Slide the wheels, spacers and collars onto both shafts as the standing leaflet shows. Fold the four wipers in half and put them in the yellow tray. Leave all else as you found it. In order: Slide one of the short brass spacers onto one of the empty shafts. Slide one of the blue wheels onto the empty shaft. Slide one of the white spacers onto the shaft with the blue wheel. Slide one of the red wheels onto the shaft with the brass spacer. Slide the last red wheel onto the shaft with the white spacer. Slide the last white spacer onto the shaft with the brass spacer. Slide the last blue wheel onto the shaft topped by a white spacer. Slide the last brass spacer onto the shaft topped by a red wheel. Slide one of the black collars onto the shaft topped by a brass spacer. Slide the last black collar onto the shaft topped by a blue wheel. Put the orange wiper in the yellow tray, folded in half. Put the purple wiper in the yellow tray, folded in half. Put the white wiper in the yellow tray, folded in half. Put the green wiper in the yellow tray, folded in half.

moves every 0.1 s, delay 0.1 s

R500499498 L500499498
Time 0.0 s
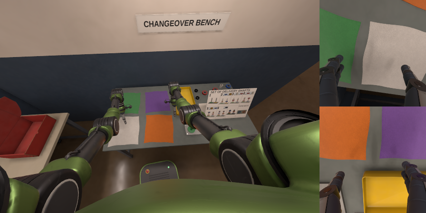C558 R533718382500600500485500599126t500425646i512574647m488574647e543632319 L424718365500600500515500401126t500575645i512426647m488426647e433632302 E490558

E491498
E467494
E434489
E399483
E373478
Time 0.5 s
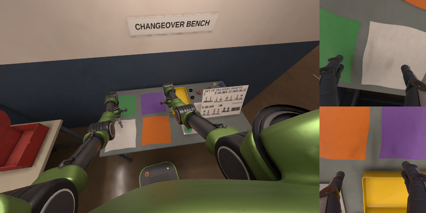C557 R510718385500600500470500595126t500425646i512574647m488574647e529632324 L405719352500600500530500405126t500575645i512426647m488426647e424632291 E482556

E360475
E362476
E379479
E410484
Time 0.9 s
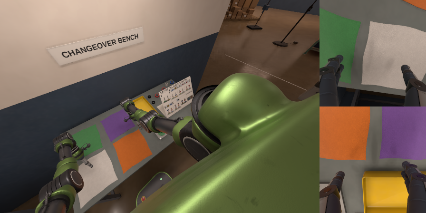C551 R427720366500600500424500565126t500425646i512574647m488574647e476634325 L356720282500600500576500435126t500575645i512426647m488426647e405634241 E449550

E447491
hold
hold
hold
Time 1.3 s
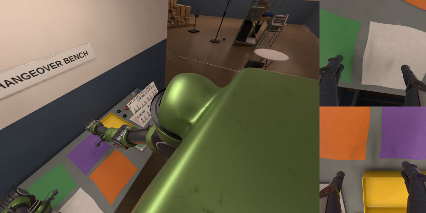C549 R398721344500600500410500544126t500425646i512574647m488574647e455634316 L349721245500600500590500456126t500575645i512426647m488426647e406634217 E435548

hold
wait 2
E504501
E523507
E554517
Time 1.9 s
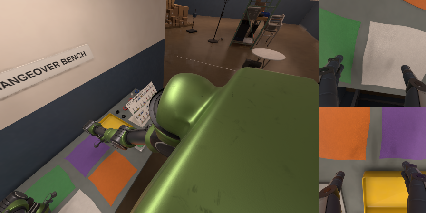C549 R399721346500600500411500546126t500425646i512574647m488574647e456634317 L349721248500600500589500454126t500575645i512426647m488426647e405634219 E436548

E589529
E615538
E625541
E616538
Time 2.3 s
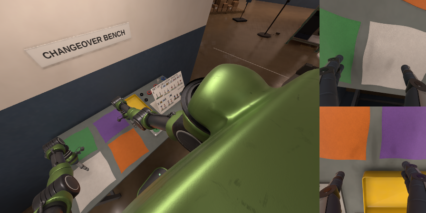C555 R443719374500600500432500573126t500425646i512574647m488574647e487632328 L363719299500600500568500427126t500575645i512426647m488426647e406632252 E456555

E590529
E555518
hold
hold
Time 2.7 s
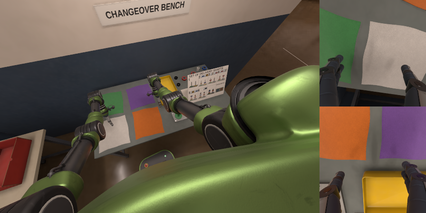C562 R499717387500600500463500593126t500425646i512574647m488574647e523630327 L396717346500600500537500407126t500575645i512426647m488426647e420630287 E477562

hold
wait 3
R501497498 L501497498
R501492498e499490503 L501492498e499490503
R501484498e499482503 L501484498e499482503
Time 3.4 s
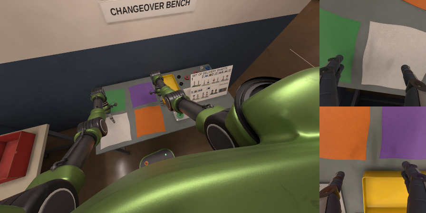C563 R501717387500600500464500593126t500425646i512574647m488574647e524630327 L398717347500600500536500407126t500575645i512426647m488426647e420630288 E478562

R501478499e498474504 L501478498e498474504
R501478498e498474504 L501478498e498474504
R501485498e498481504 L501485498e498481504
hold
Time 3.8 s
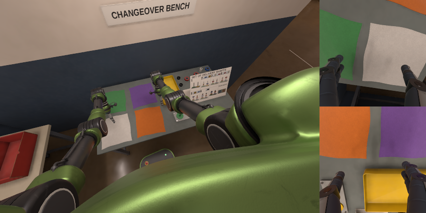C563 R501717387500600500464500593126t500425646i512574647m488574647e524631327 L398717347500600500536500407126t500575645i512426647m488426647e420631288 E478562

hold
hold
B500498501
B501492504
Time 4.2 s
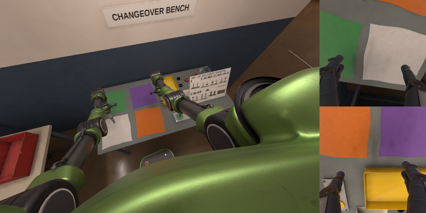C563 R501717387500600500464500593126t500425646i512574647m488574647e524630327 L398717347500600500536500407126t500575645i512426647m488426647e421630288 E478562

B502481510
B503469517
B503458522
B504450526
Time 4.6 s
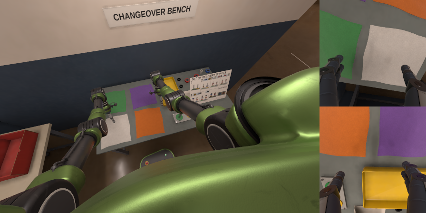C562 R502716388501600500464500593126t500425646i512574647m488574647e528630329 L399717348501600500536500407126t500575645i512426647m488426647e425630289 E478562

B505443530
B507438533
B507436534
B507436534
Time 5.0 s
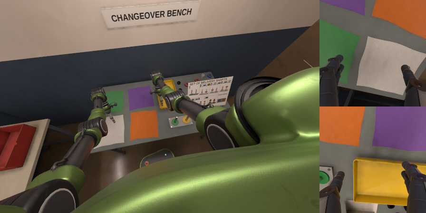C563 R501717387500600500465500593126t500425646i512574647m488574647e525630329 L398717348500600500536500407126t500575645i512426647m488426647e422630289 E478562

B506438533
B506442531
B505448528
B504456523
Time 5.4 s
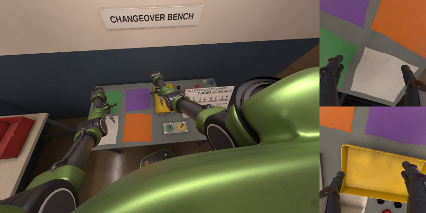C563 R501717387500600500464500593126t500425646i512574647m488574647e524630328 L397717347500600500536500407126t500575645i512426647m488426647e421630288 E478562

B503466518
B502478512
B501490506
hold
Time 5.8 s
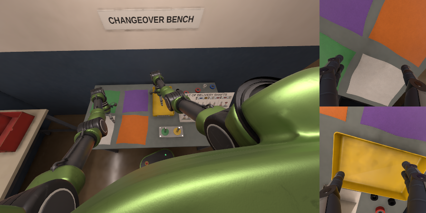C563 R500717386500600500464500593126t500425646i512574647m488574647e521630326 L396717347500600500536500407126t500575645i512426647m488426647e418630287 E478562

hold
hold
hold
hold
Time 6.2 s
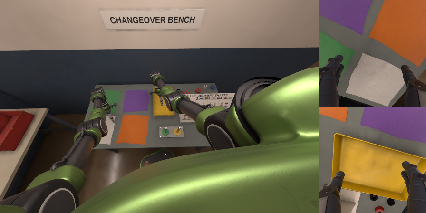C563 R502717387500600500464500593126t500425646i512574647m488574647e525631328 L398717348500600500536500407126t500575645i512426647m488426647e422631288 E478562

hold
hold
hold
hold
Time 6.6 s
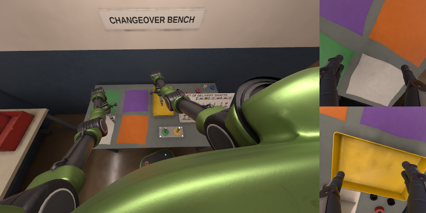C563 R501717387500600500464500593126t500425646i512574647m488574647e523630327 L397717347500600500536500407126t500575645i512426647m488426647e420630288 E478562

hold
B499495504
B496485513
B492471524
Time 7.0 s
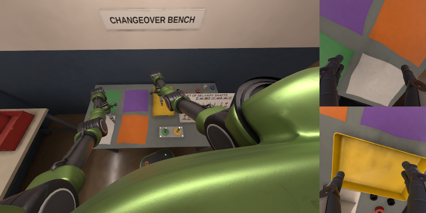C563 R502717387500600500464500593126t500425646i512574647m488574647e526631327 L398717348500600500536500407126t500575645i512426647m488426647e423631288 E478562

B489459534
B487449542
B486442548
B485438552
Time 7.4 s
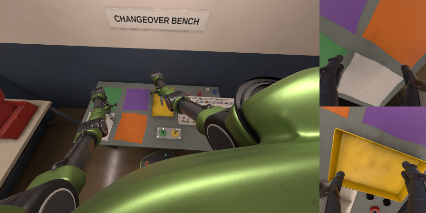C563 R502717387500600500465500593126t500425646i512574647m488574647e527631328 L399717348500600500536500407126t500575645i512426647m488426647e424631287 E478562

B485438553
B485440551
B487445547
B489453540
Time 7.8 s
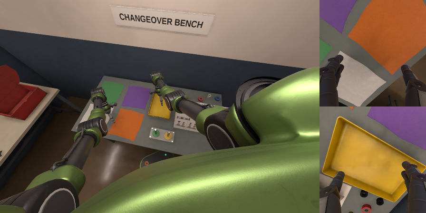C563 R501717387500600500464500593126t500425646i512574647m488574647e524630328 L397717348500600500536500407126t500575645i512426647m488426647e421630287 E478562

B491464531
B493476520
B497489510
hold
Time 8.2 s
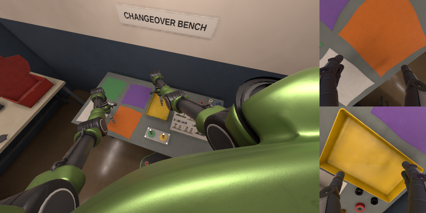C563 R500717387500600500464500593126t500425646i512574647m488574647e521630327 L396717347500600500536500407126t500575645i512426647m488426647e418630288 E478562

hold
hold
hold
hold
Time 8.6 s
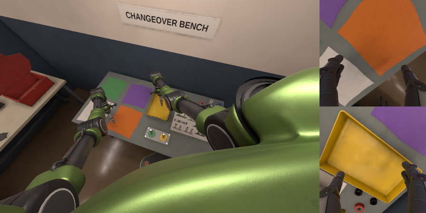C563 R502717387500600500464500593126t500425646i512574647m488574647e525630327 L398717348500600500536500407126t500575645i512426647m488426647e422630288 E478562

hold
hold
hold
hold
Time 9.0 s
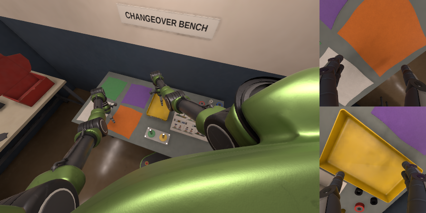C563 R501717387500600500464500593126t500425646i512574647m488574647e523631327 L397717347500600500536500407126t500575645i512426647m488426647e420631288 E478562

R504498503503500500500t500501500
R511497508506500501500t500505502i500496501m500496501
R521494515511500502500t500503500i500497500m500497500
R528491519514500502500t500507503i500494502m500494502
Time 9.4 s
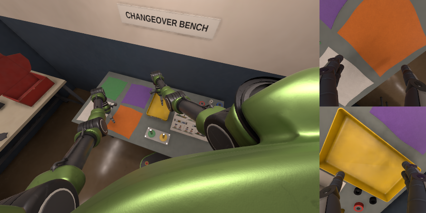C563 R503716389500600504464496593126t500427646i512572647m488572647e526633324 L398717347500600500536500407126t500575645i512426647m488426647e421630288 E478562

R532489523517500502500t500501499i500499499m500499499
R532490524517500502500t500504501i500497501m500497501
R533492521515499501500t500513503i500489503m500489503
R534493517512499500500t500502498i500497499m500497499
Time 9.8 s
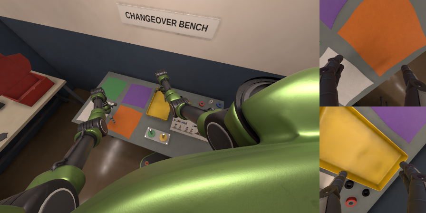C563 R513713397497598522465479591120t500432647i512568648m488568648e532640318 L398717348500600500536500407126t500575645i512426647m488426647e420630288 E478562

R538495508507498499500t500499498
R541497501503497498500t500496496
R542499495501496497500t500501499i500499499m500499499
R543500493499496497500t500504500i500496500m500496500
